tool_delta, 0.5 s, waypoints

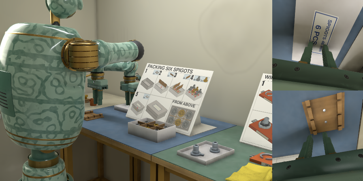R -194 393 1718, -1 100 0, -68 0 73, 26. L -34 435 1862, 1 100 0, 68 0 -74, 26. Base. Camera 471, 0 19 98, 100 0 0

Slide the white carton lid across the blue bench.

R500500500 L440498503500499500500 B500500500
